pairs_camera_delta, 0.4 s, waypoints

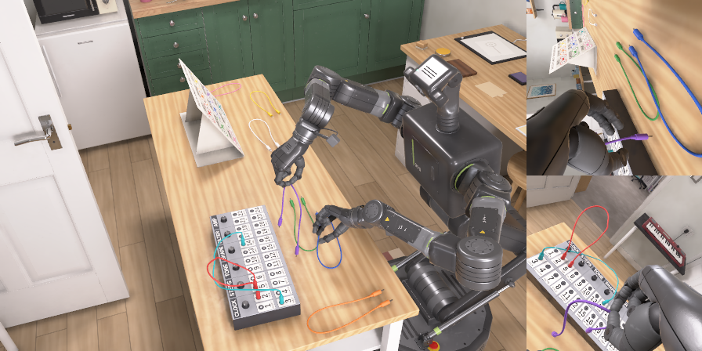R 73 26 1428, 7 77 63, -87 35 -33, 0, tips 18 40 107, 19 52 108, 7 45 63, -10 43 56, -22 41 51. L 171 180 1534, -67 66 33, 22 60 -77, 24, tips 15 -27 124, 24 -66 125, 6 -66 125, -10 -40 66, -22 -39 60. Base. Camera 1213, -6 -77 -63

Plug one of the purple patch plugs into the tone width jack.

R: position x=+0 y=+0 z=+0 grip=+1 thumb thumb_x=+3 thumb_y=+22 thumb_z=-16 index index_x=+5 index_y=-19 index_z=-15 middle middle_x=+0 middle_y=+0 middle_z=+1 ring ring_x=+0 ring_y=+0 ring_z=+0 little little_x=+0 little_y=+0 little_z=+0 | L: position x=+1 y=+1 z=+2 rotation rx=-0.1 ry=-0.3 rz=+0.3 grip=-1 thumb thumb_x=+0 thumb_y=+0 thumb_z=+0 index index_x=+0 index_y=-1 index_z=+0 middle middle_x=+0 middle_y=+0 middle_z=+0 ring ring_x=+0 ring_y=+0 ring_z=+0 little little_x=+0 little_y=+0 little_z=+0 | base forward=+0 left=+0 turn_left=+0.0
